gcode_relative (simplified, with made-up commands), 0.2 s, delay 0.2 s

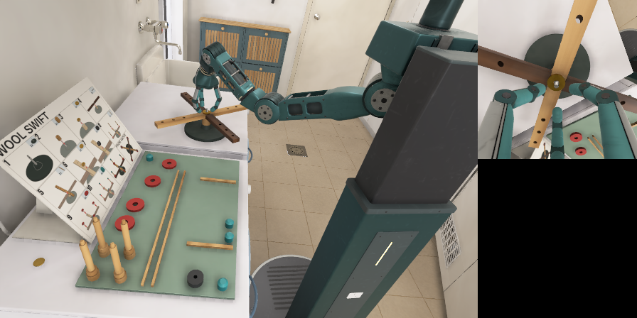R 470 461 118, 1 0 -100, -96 -29 0, 46, tips 0 -31 153, 27 15 153, -27 15 153. Base. Camera -563 505 621, 79 -17 -58, -12 -99 12

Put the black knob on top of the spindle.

G91 G1 X-39.5 Y23.8 Z-3.4 A-0.1 B0.1 C5.8 S47.9
